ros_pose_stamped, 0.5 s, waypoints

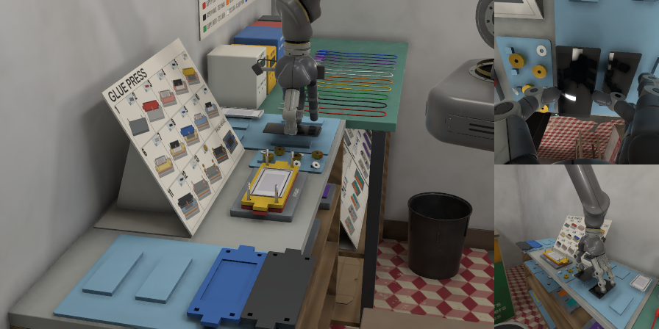R 557 -146 50, -1 3 -100, 31 -95 -3, 51, tips 0 -39 161, 30 107 171, 0 35 160, -30 103 172. Base. Camera -162 1225 616, 49 -78 -39, -85 -52 -1
pose: {position: {x: 0.5568, y: -0.1459, z: 0.0501}, orientation: {x: -0.987, y: -0.159, z: 0.001, w: 0.013}}
gripper: {position: 0.0507}
thumb: {thumb_x: 0.0000, thumb_y: -0.0391, thumb_z: 0.1613}
index: {index_x: 0.0303, index_y: 0.1069, index_z: 0.1708}
middle: {middle_x: 0.0000, middle_y: 0.0349, middle_z: 0.1604}
ring: {ring_x: -0.0303, ring_y: 0.1031, ring_z: 0.1724}
base: {forward: 0.0000, left: 0.0000, turn_left: 0.000}

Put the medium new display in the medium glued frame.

pose: {position: {x: 0.5490, y: -0.1229, z: 0.1031}, orientation: {x: -0.970, y: -0.244, z: 0.001, w: 0.013}}
gripper: {position: 0.0361}
thumb: {thumb_x: 0.0000, thumb_y: -0.0350, thumb_z: 0.1598}
index: {index_x: 0.0303, index_y: 0.1075, index_z: 0.1701}
middle: {middle_x: 0.0000, middle_y: 0.0293, middle_z: 0.1581}
ring: {ring_x: -0.0303, ring_y: 0.0999, ring_z: 0.1741}
base: {forward: -0.0001, left: 0.0000, turn_left: 0.000}
